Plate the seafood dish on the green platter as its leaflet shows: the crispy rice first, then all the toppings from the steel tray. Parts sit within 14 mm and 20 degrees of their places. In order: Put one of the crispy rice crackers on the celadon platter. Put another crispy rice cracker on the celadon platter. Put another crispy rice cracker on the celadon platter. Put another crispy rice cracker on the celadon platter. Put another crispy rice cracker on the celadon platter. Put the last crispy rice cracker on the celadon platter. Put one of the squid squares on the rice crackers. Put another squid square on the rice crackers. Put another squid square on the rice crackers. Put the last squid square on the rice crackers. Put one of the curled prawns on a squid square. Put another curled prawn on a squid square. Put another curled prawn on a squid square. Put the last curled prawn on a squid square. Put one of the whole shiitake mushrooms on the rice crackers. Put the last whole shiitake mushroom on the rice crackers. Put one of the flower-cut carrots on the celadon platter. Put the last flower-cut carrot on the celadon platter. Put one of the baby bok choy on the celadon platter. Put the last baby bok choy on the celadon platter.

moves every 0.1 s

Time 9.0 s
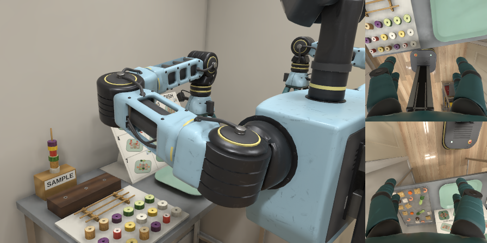C517 R603565514500600500426500432112t519434631i519566631m481566631r481434631e659521463 L513576456500600500574500568112t519566631i519434631m481434631r481566631e471533393

R500499498 L500499498
R500498498 L500498498
R500494498e500495501 L500494498e501495501
R500488498e500489501 L500488499e501489501
R500480499e500481501 L500481499e501481501
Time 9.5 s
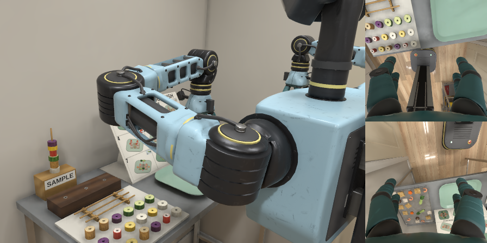C517 R603564514500600500426500432112t519434631i519566631m481566631r481434631e659520463 L513575456500600500574500568112t519566631i519434631m481434631r481566631e471531393

R500474498e499476501 L500475498e501476501
R500469498e499474502 L500469498e501472500
R500467498e499473502 L500467498e501471501
R500468498e499473502 L500468498e501470501
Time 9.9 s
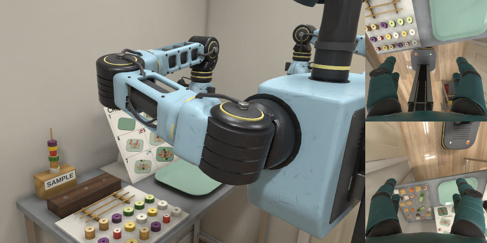C517 R603553514500600500426500432112t519434631i519566631m481566631r481434631e659511463 L513565456500600500574500568112t519566631i519434631m481434631r481566631e471522393

R500470499e499473501 L500471498e501472501
R500473499e499475501 L500474498e501474501
R500475498e499476501 L500476499e501476501
R500475498e500477501 L500475499e501476501
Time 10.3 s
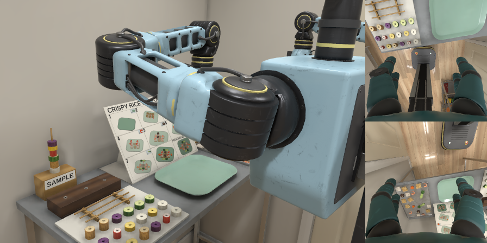C517 R603544514500600500427500432112t519434631i519566631m481566631r481434631e659502463 L513555455500600500574500568112t519566631i519434631m481434631r481566631e471513393

R500475498e500476501 L500475499e501475501
R500473498e500475501 L500473498e500475501
R500473498e500474501 L500473498e500474500
R500472498e500474501 L499472498e500473500
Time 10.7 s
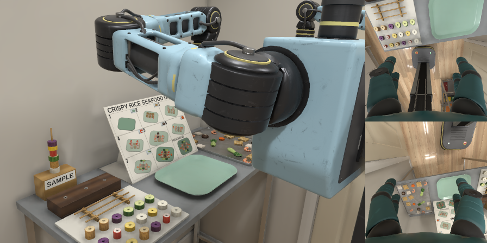C517 R603535514500600500426500432112t519434631i519566631m481566631r481434631e659493463 L513547456500600500574500568112t519566631i519434631m481434631r481566631e471505393

R500473498e499474501 L499473498e500473500
R500473498e499475501 L500474498e501474501
R500475498e499476501 L500475498e501476501
R500476498e500477501 L500476498e501477501
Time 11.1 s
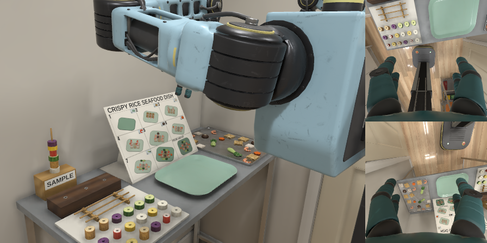C517 R603526514500600500426500432112t519434631i519566631m481566631r481434631e659485463 L513538456500600500574500568112t519566631i519434631m481434631r481566631e471495393

R500476498e500476501 L500476498e501476501
R500475498e500476501 L500475498e501475501
R500475498e500476501 L500476498e501476501
R500478498e500476501 L500479498e500478501
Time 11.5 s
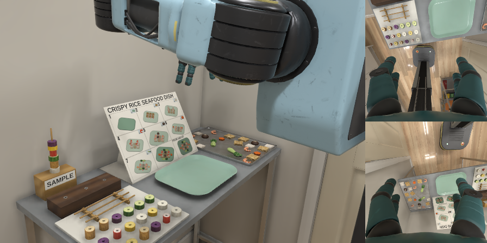C517 R603518514500600500426500432112t519434631i519566631m481566631r481434631e659476463 L513529456500600500574500568112t519566631i519434631m481434631r481566631e471487393

R500484498e500480501 L500485498e500482501
R500491498e500488501 L500491498
R500496498
hold
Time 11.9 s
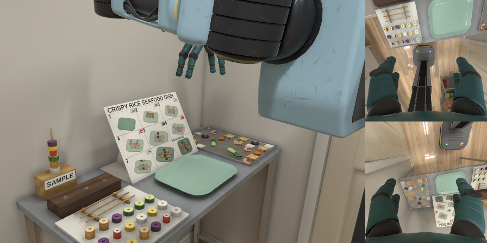C517 R603514514500600500426500432112t519434631i519566631m481566631r481434631e659471463 L513526455500600500574500568112t519566631i519434631m481434631r481566631e471483393

hold
R501504496 L496500493500497500500
R504511493 L491502485500493500500
R507524487 L481505472500485500500
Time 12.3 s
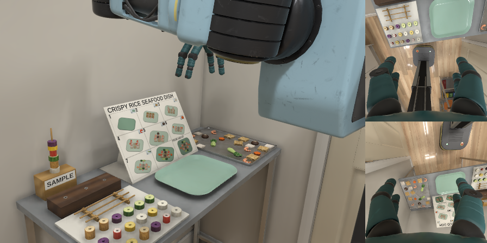C517 R603515514500600500426500432112t519434631i519566631m481566631r481434631e660471462 L513526455500600500573500569112t519566631i519434631m481434631r481566631e469483392

R510534482 L472508460500478500500
R513543478 L466511451500473500500
R514547476 L462512446500470500500
R515550476 L461513444499469500500
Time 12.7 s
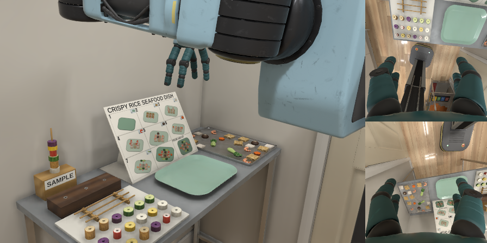C517 R607530508500600500426500432112t519434631i519566631m481566631r481434631e663468455 L503529440500600501549499587112t519566631i519434631m481434631r481566631e459485377

R515551476 L461512445499468500500
R516551477 L462513445499468500500
R515550476 L462512445499468500500
R515550476 L461513444499468500500
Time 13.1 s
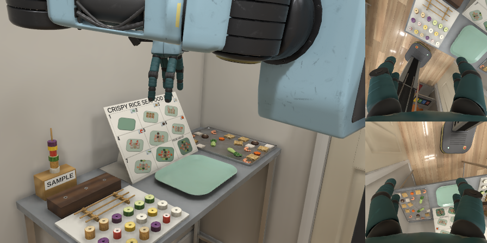C517 R613548500500600500426500432112t519434631i519566631m481566631r481434631e664466450 L490534421500600501514499599112t519566631i519434631m481434631r481566631e451488355

R515550476 L461512444499468500500
R515548477 L462512446499469500500
R514544478e500504505 L465511450498471500500
R511535482 L472509460498477500500
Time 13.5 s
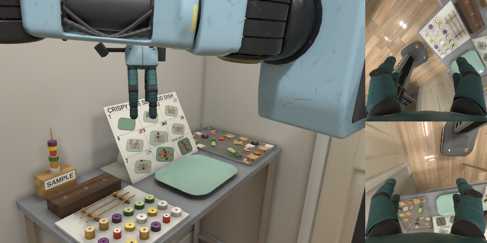C517 R618565493500600500427500432112t519434631i519566631m481566631r481434631e663465450 L478538403500600501477499597112t519566631i519434631m481434631r481566631e452491330

R507524488 L480506472499484500500
R504513494 L489503484
hold
R501501499 L499500498499499501500
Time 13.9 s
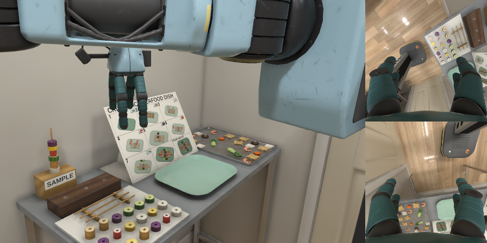C517 R620571490500600500427500432112t519434631i519566631m481566631r481434631e663466452 L473540396500600501464499593112t519566631i519434631m481434631r481566631e455492321

L500500499
hold
hold
hold
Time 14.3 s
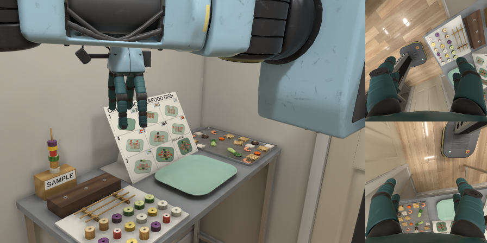C517 R620571490500600500427500432112t519434631i519566631m481566631r481434631e663466452 L473540395500600500464500593112t519566631i519434631m481434631r481566631e455492321

R501499498 L501499498
R501499498 L501499497
R501499498
hold
hold
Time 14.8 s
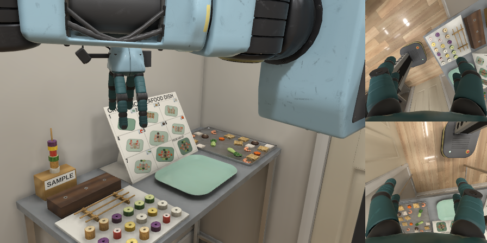C517 R620571490500600500426500432112t519434631i519566631m481566631r481434631e663466451 L473540395500600500464500593112t519566631i519434631m481434631r481566631e455492321

hold
R499500498500500501500
R496500496499501503500
R491500493497503507500
R485499491496505511500e500499498
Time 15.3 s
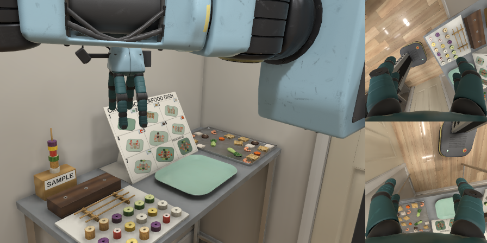C517 R618571489496600498425495434112t519434631i519566631m481566631r481434631e664466451 L473540395500600500464500593112t519566631i519434631m481434631r481566631e455492321

R479497490495506515500e500498497
R473495490495508518500e500497496
R468492492496511522500e501497494
R465489497497515525500e502499493
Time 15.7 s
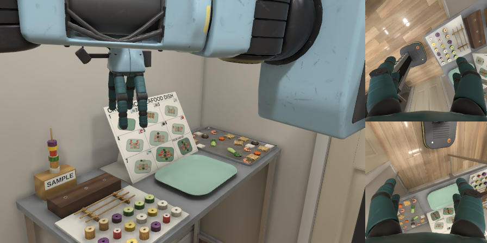C517 R610570486478597493422478441112t519434631i519566631m481566631r481434631e664466450 L473540395500600500464500593112t519566631i519434631m481434631r481566631e455492321

R465485505498519527500e503499492
R467481515501524528500e503499491
R473479525503528527500e503499491
R483478535505533525500e503499490
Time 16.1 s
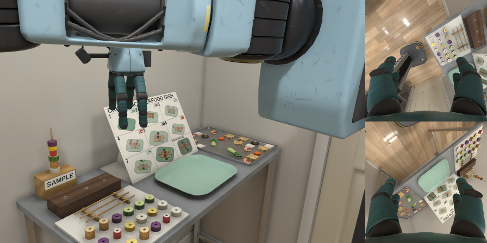C517 R596563491445584505421450465112t519434631i519566631m481566631r481434631e664465448 L473540395500600500464500593112t519566631i519434631m481434631r481566631e455492321

R497480543507538521500e503499489
R514483548507543516500e504499487
R532490548506547510500e504500487
R549498542502549504500
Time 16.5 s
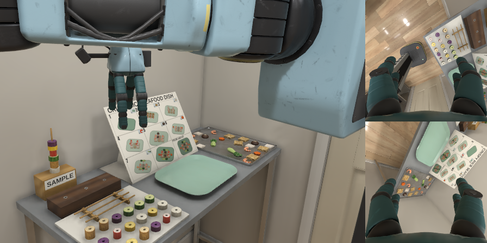C517 R600558508442572539422437501112t519434631i519566631m481566631r481434631e665464444 L473540395500600500464500593112t519566631i519434631m481434631r481566631e455492321

R563508530497550498500e503500486
R573517514492549493500e503500486
R577525495485547490500e503500486
R574528478479543489500e503501487
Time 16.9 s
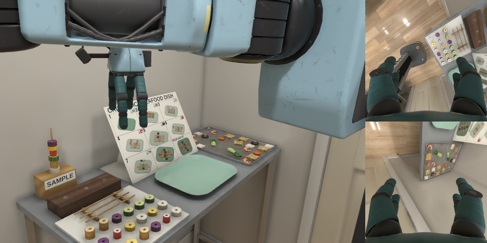C517 R621563515470578555430443543112t519434631i519566631m481566631r481434631e666464440 L473540395500600500464500593112t519566631i519434631m481434631r481566631e455492321

R565526468476537491500e504503486
R551523461473530495500e505506486
R536519457472524500500e506507486
R521516453471519505500e505507488
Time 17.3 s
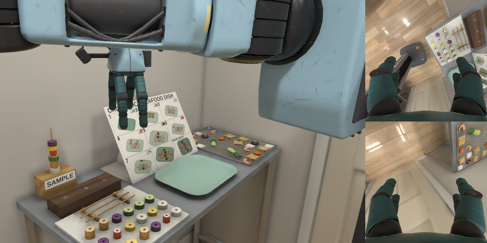C517 R642571503496593537450466580112t519434631i519566631m481566631r481434631e668466435 L473540395500600500464500593112t519566631i519434631m481434631r481566631e455492321

R507512452472515510500e505508488
R496508455474512514500e504508489
R487503459477509517500e504508490
R481498465480506518500e503508493
